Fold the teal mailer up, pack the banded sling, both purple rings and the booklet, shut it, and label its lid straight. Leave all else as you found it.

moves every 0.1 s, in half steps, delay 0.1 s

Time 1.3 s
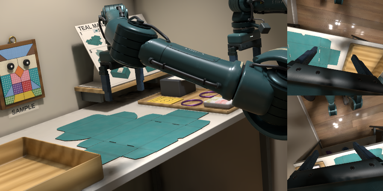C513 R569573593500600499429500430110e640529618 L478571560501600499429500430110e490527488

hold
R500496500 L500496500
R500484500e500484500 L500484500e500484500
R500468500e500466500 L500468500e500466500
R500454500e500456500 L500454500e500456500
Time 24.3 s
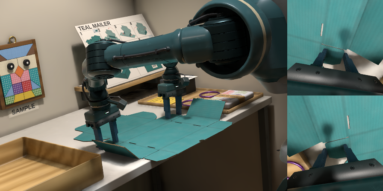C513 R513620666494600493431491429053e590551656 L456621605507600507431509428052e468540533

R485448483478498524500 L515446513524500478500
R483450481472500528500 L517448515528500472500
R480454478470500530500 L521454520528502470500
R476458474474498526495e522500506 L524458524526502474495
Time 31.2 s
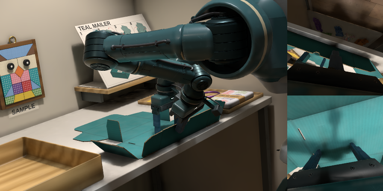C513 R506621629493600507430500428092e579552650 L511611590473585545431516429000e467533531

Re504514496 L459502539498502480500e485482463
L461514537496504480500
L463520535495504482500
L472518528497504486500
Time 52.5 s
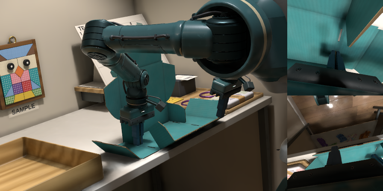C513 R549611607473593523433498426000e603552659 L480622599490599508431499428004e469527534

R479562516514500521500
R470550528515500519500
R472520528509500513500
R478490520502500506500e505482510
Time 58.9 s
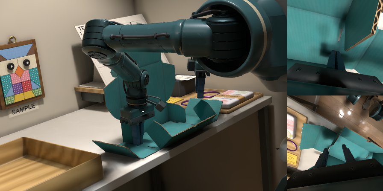C513 R536594629487599512514513402053e606529662 L480622599490599508431499428004e469527534

R498500500511416491540e502488500
R498502500511416491540
R498502502511422491539
R498500502509450493500
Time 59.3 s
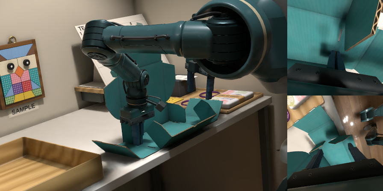C513 R536594629487599511567517428089e607527662 L480622599490599508431499428004e469528534

hold
hold
hold
R501514484498500500500 L504524498
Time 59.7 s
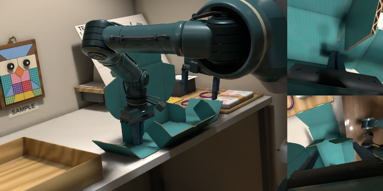C513 R536594629487598512573517434110e606527662 L480622599490599508431499428004e469528534

R505524468 L504528498
R505534464 L504532498
R504538470 L504536498
R501546484e482514497
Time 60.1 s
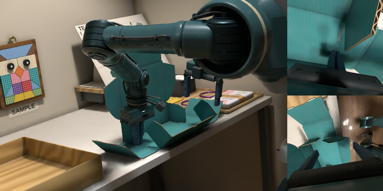C513 R537600622487599511573517434110e602530662 L480622599490599508431499428004e469528534

R498550496e488516499
R496552502
R496548504
R487526513
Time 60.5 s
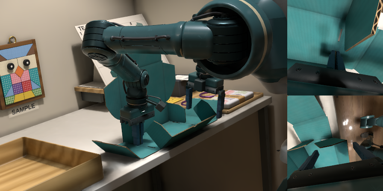C513 R537610621487599511573517434110e600535661 L480622599490599508431499428004e468528534

R480504523
R480488526
R484482527
R486480531
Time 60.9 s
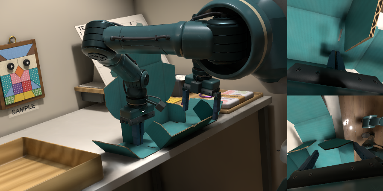C513 R534608626487599511573517434110e600534661 L480622599490599508431499428004e469528534

R487484533
R487488533
R485492533
R481494533
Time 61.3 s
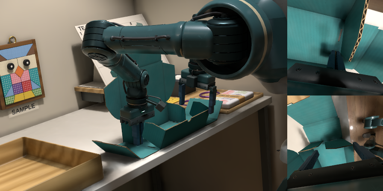C513 R531605632487599511573517434110e602532662 L480622599490599508431499427004e469528534

R478498528
R482508521
R489518511
R494522506
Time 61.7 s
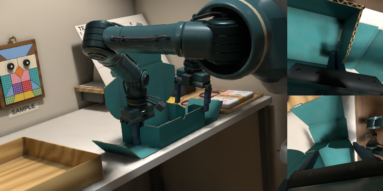C513 R528606636487599511573517434110e601533661 L480622599490599508431499427004e469528534

R494520506
R496516504
hold
R496512504
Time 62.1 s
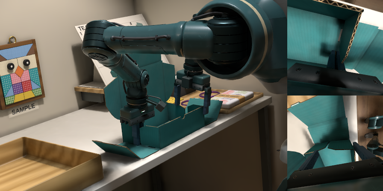C513 R528607636487598512573518434110e601534661 L480622599490599508431499427004e469528534

hold
R496512504 L504534498500504498520
R496518504 L504522498
R496524504 L504506498
L502496498
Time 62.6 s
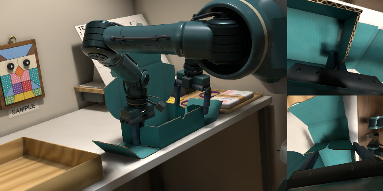C513 R528607636486598512573519434110e601534661 L480621599490599508430499428019e468528533

L504484498
L502476498
L502470498
L500444498e499462488
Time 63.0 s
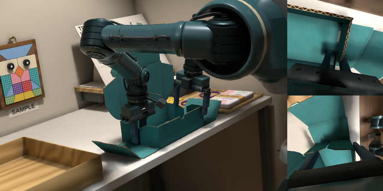C513 R527608636485598513573520435110e601534661 L481618598491599509430500429024e468526532

L501418492500500500476e498446476
L486420473502498498500e490452451
L470444453504498494500e480470420
L449476438509498491500e476492400
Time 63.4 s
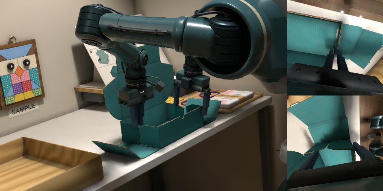C513 R527608636484598513573520435110e601534661 L480602594492599510431502428005e466516521

L437500429511498489500e479510390
L432510424513498489500e485522384
L432514426513498489500e493530387
L433522431513498487500e500534398
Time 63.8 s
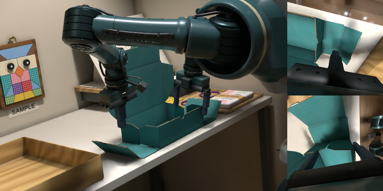C513 R527608636485598513573521435110e601534661 L467601579499598519432514428000e462520497

L439536439513498487500e504534422
L460564467513498489500
L488584495511498489500
L511570517507498492500
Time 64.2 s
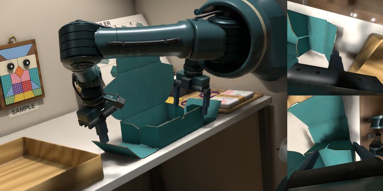C513 R527608636485598514573521435110e601533661 L458608569507596528435525429000e463525486

L522538528504500496500
L529514534504500498500
L531506537504500496500
L533504539504500496500e498500530
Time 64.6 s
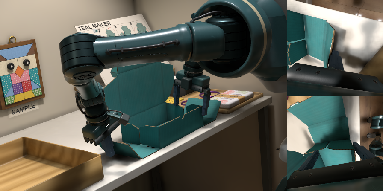C513 R527608636484598514573521435110e601533661 L461618573510594532436531430000e462531490

L529504534502500496500e497496534
L518502524
hold
L504500506502500498500
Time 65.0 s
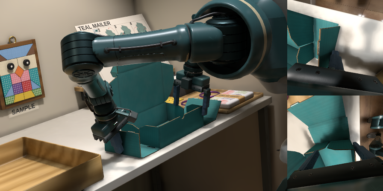C513 R527608636485598514573521435110e601534661 L467619579512593534437533430000e461530496

hold
L502502504
L502500504
R504524498 L502492506502498502500
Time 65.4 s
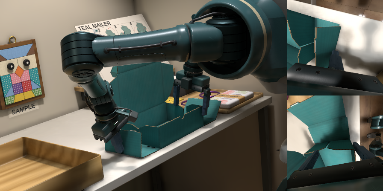C513 R527608636485598514573521435110e601534661 L467618579512593535437534430000e461530496

R504526498 L503480510504494504500
L505474512503494508500
R504526498 L505474514503496510500
L505476514499498512500
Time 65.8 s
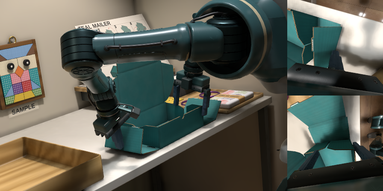C513 R527608637484598514573521435110e601534661 L468614580506593536438532429000e462527495

L507476517497498514519
L508468521494498520500
L512460525492496525535e505460544
L514458529492496529500e508458557
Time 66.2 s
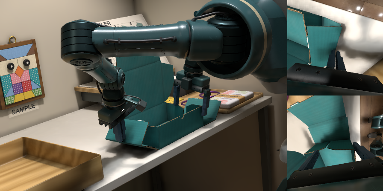C513 R527608637484598514572522434110e601534661 L469608583494594533435522427014e462521501

L514462531491498531533e509462559
L517468535496498530500e513470565
R506526498493498491500 L523472542498498526531
L529482544502498520500
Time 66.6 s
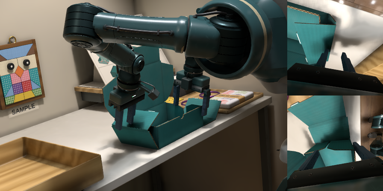C513 R527608637484598514572522434110e601534661 L473600589473592528434504425050e464514514

L530494547509500515515
L532508547511500513500
L531516545509500511500
L522528532e511516543
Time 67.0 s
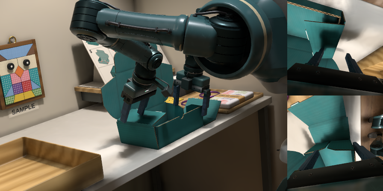C513 R527608637483598515573522435110e601534661 L480599598463587533434500425069e467516525

L511538519
L503544508500500500500
L502542506500500500460
L504532506500500500460
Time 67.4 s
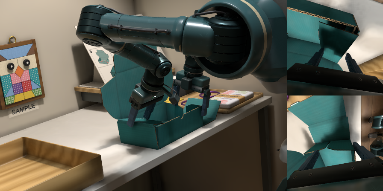C513 R527608637483597515573522435110e601534661 L482606602461586534434500425069e468521530

L504524506498500500460
L500520502498500500460
L498520500500502500460
L498522500500502498490
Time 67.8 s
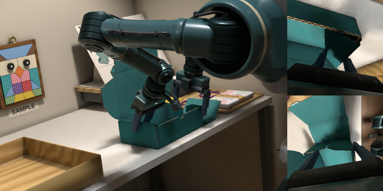C513 R527608637483597515573523435110e601534661 L482609602460585534435500424044e468522531

L498524498498502496490
L496522498500500498490
L489518493500500500467e496504494
L489522491e498502496
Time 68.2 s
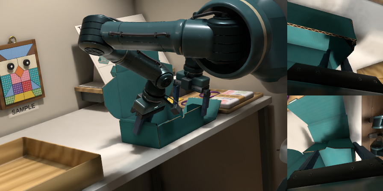C513 R527608637483597515573523435110e601534661 L482612601460585535434500425025e467524530

L491524493498500498500e496508494
L492522495
R508524495
hold
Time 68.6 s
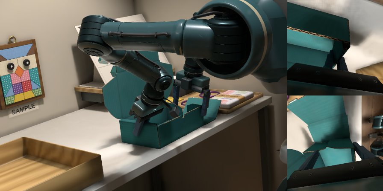C513 R526608637483597515573523435110e601534661 L481613600461585535434501425011e467525529

hold
hold
hold
hold
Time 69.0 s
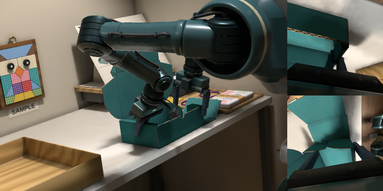C513 R526608637483597515573522435110e601534661 L480613600461585535434500425009e467525529

hold
hold
hold
hold
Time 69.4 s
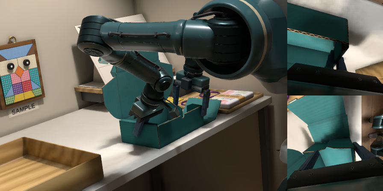C513 R526608637483597515573522435110e601534661 L480613600460585535434500425008e467525530

hold
hold
R512506499 L494524504
R514488501e508484503 L491534507
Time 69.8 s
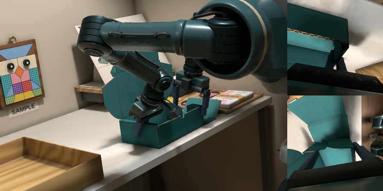C513 R527608637483597515573522435110e601534661 L480613600460585535434500425008e467525530

R512472505 L489542509
R505460512 L490550505498502496500e500540504
R507460517 L492546501e495546492
R507464519498506500460 L494544500e496540496
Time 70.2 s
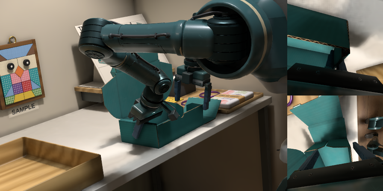C513 R529601638487598511573518434110e604530662 L479616601460585535433500425008e467529530

R503478514496534504460 L494544498e500534498
R499494508491564507460 L496542498e502526504
R496504502487580509460 L496546498
R496504502487584509460 L496550496
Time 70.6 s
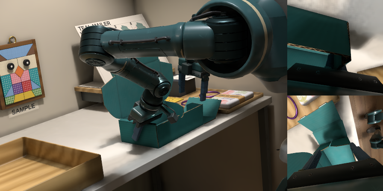C513 R530597640486598512549517414084e606529662 L479618602460585535433500426009e467531529

R496502504487584509460e500502500 L496554496
R496504504487584509460 L496556496
R496504504487584509460 L494556498
R496504504487584509460
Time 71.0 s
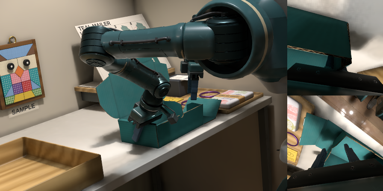C513 R530597640487598512489510401048e606531662 L479618601461585535433500426009e467531530

R496504504487584509460e500506500
R497506510487578509465
R507508533487550509500 L494552498
R520512558487518507500
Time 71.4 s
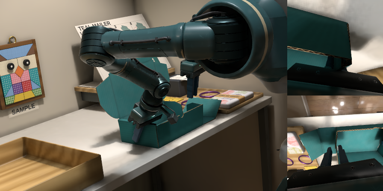C513 R531597641486598511437500423012e609533663 L479618601461585535433500425009e467531530

R527514570487502507500 L494546498
R526512572489500507500 L494538498
R526512572489500507500 L494530498
R527512570489498507500e548502496 L494524498
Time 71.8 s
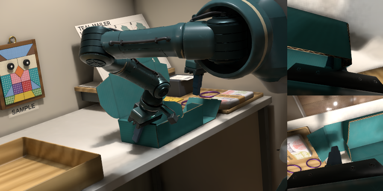C513 R537599655481598504434490426000e623535663 L479618601461586535433500425009e467531529

R529512570489498507500e542498495
R533514567489500507500
R535524559489500507500
R532538547489500507500
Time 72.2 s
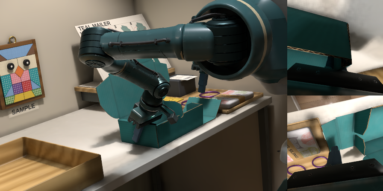C513 R543602669475597495435480426000e632536661 L479618601462586535433500425009e466531529

R518556527489500507500
R500566506490500505500
R487546489494500504500
R479514480
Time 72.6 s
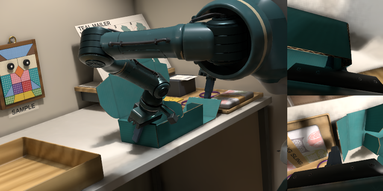C513 R546613673470595488437471428000e632540661 L479618601462586535433500426009e466531529

R478492478496500504500
R477484480494500506500
R478484478491500507500
R476484476489500509500
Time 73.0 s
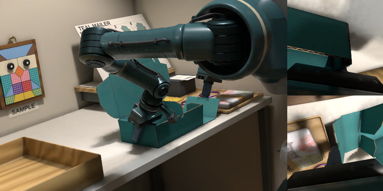C513 R542611669467593485438467429000e631540661 L479618601462586535433500426009e466531529

R476490476491500507500
R476498478494500506500
R481516482498500500500
R487536489504500496500e480504502
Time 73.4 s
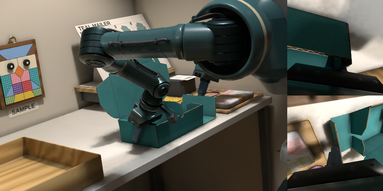C513 R538609664463590480439460431000e630541661 L479618601462586534433500426009e467531529

R491546493506500494500
R492544495507500492500
R494530496
R496516498
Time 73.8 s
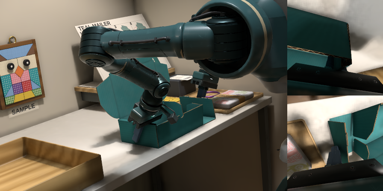C513 R536616662466593484438465430000e626542662 L479619601462586534433500426009e467531529

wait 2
L494526498
L494530498
L494534498
L494538498
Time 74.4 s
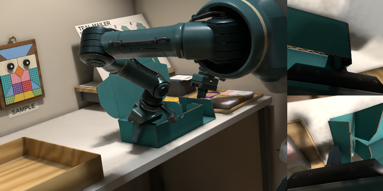C513 R536617662466593484438466430000e626543662 L479619601462586534433500426009e467531529

L494542498
L494546498
L494550498
L494552498
L494554498
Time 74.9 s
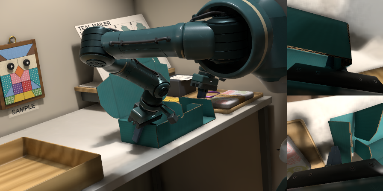C513 R536617662466593485438466430000e626543662 L479619601462586534433500425009e467532530

hold
hold
hold
hold
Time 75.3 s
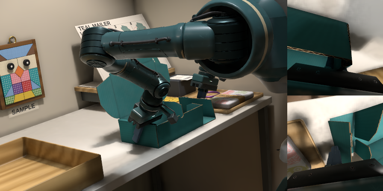C513 R536617662466593485438466430000e626543662 L479619601462586534433500425009e467532530

L494550498
L494544498
L494536498
L494528498
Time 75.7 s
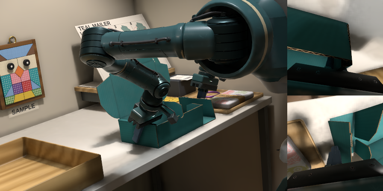C513 R536617662466593485438466430000e626543662 L479619601462586534433500425009e467532529

L494522498
hold
L494520498
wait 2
L494512498
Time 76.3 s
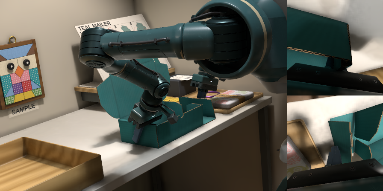C513 R536617662467593484438466430000e626543662 L479619601462586534433500425009e466532529

L494508498e498500500
L494510498
L494514498
L494518500
